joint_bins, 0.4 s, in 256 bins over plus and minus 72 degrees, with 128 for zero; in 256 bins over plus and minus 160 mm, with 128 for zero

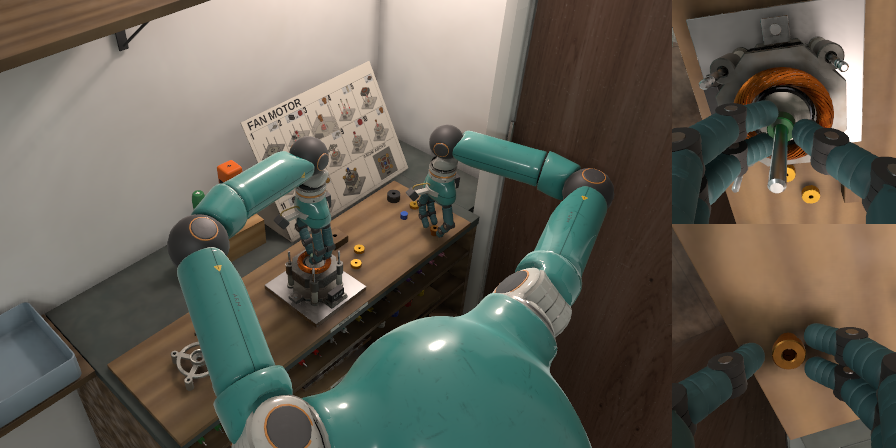R joints 75 92 -40 100 93 -91 37, 500 -411 42, 3 0 -100, 99 -13 3, 24, tips 0 -21 146, 12 21 147, -12 21 147. L joints 138 27 -89 72 -66 87 73, 508 -86 120, -2 0 -100, 100 1 -2, 9, tips 0 14 145, 12 -12 147, -12 -12 147. Torso joints 368. Base. Camera -371 440 1046, 64 -42 -64, -56 -83 -1

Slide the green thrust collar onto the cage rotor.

127 128 128 128 127 129 128 22 128 132 128 128 123 128 128 128 128 127 128 128 128 127 127 128 34 128 132 129 128 123 129 128 123 129 128 128 128 128
